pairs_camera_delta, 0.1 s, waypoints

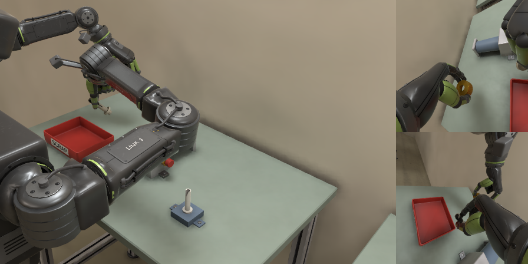R -296 -87 1255, -15 78 60, -4 -62 79, 2, tips 15 34 124, 16 57 125, 7 45 63, -10 43 56, -22 42 51. L -242 -162 1389, -5 84 53, -100 -6 0, 36, tips 16 -19 124, 24 -70 126, 7 -72 125, -10 -43 56, -22 -42 51. Base. Camera 755, 5 -86 -51

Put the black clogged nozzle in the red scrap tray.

R: position x=-40 y=+9 z=+27 rotation rx=-1.7 ry=-1.9 rz=-14.6 grip=-2 thumb thumb_x=+1 thumb_y=+12 thumb_z=-4 index index_x=+2 index_y=-11 index_z=-3 middle middle_x=+0 middle_y=+0 middle_z=+0 ring ring_x=+0 ring_y=+0 ring_z=+0 little little_x=+1 little_y=-1 little_z=+0 | L: position x=+0 y=+0 z=+0 rotation rx=-0.2 ry=-0.3 rz=-0.3 grip=-15 thumb thumb_x=+2 thumb_y=-22 thumb_z=-5 index index_x=-2 index_y=+10 index_z=-2 middle middle_x=-1 middle_y=+10 middle_z=-4 ring ring_x=+0 ring_y=+0 ring_z=+0 little little_x=+1 little_y=+1 little_z=+0 | base forward=+0 left=+0 turn_left=+0.0
